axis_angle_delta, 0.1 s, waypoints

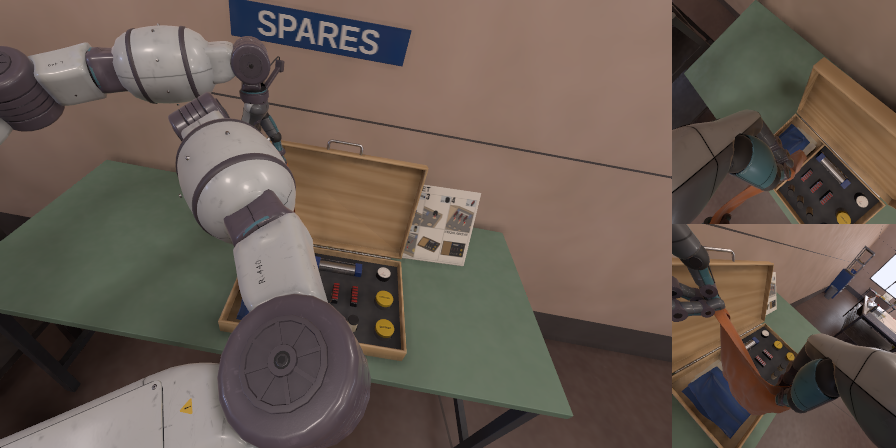R 704 -177 423, -9 11 -99, 64 -75 -14, 0, tips 21 51 154, 30 64 155, 8 60 154. L 883 -92 459, 17 -65 -74, 19 -72 67, 0, tips 21 -55 152, 31 -67 156, 7 -52 149. Base. Camera 296 -562 928, 67 31 -67, 52 -84 13

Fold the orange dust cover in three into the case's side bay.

right position: -0.3 0.4 1.8; rotation: 0.65 -0.25 -0.71 0.1; gripper: 0.0; thumb: 0.5 4.1 -2.0; index: -0.2 -2.8 -1.3; middle: -0.1 -1.3 -0.6
left position: -0.1 0.5 1.6; rotation: -0.05 -0.11 -0.99 0.8; gripper: 0.1; thumb: 0.6 -3.4 -1.8; index: -0.4 3.2 -1.5; middle: 0.0 0.3 -0.2
base: 0.0 0.0 0.0
